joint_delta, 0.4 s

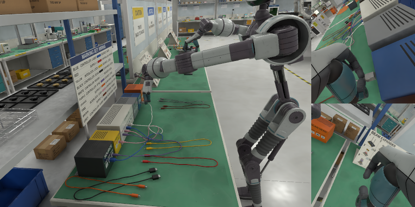R joints 135 106 -106 135 67 -73 41, 473 -496 310, 0 0 -100, 99 -17 0, 10, tips 24 37 133, 26 80 135, 9 54 93. L joints 96 -5 -101 47 69 -109 155, 790 -60 42, 3 4 -100, 19 -98 -4, 0, tips 24 -47 133, 28 -67 135, 9 -56 79. Torso joints 510. Base. Camera 501 1360 675, 14 -90 -40, -99 -13 -5

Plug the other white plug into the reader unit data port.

R500498499499500501501499t500500500i500500500m500500500 L498484499459493510476500t501495498i501505497m500500500 B500500500
